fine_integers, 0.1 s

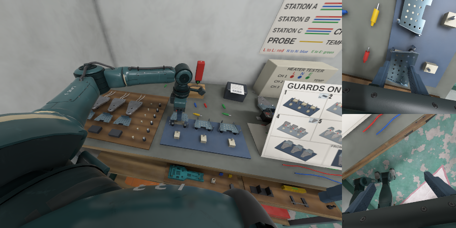R 346 -319 110, 0 0 -100, 0 -100 0, 110. L 477 203 66, 3 1 -100, -94 -33 -3, 42. Base. Head 29 43. Camera 101 41 451, 64 36 -68, 49 -87 0
34592,-31941,10952,31415,-16,22,11000,47730,20269,6563,-25447,18005,-262,4178,0,0,0,5132,7508

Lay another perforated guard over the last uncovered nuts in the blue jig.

34592,-31962,10934,31418,-17,21,11000,47733,20270,6263,-25444,18017,-254,3588,4,-2,0,5128,7508
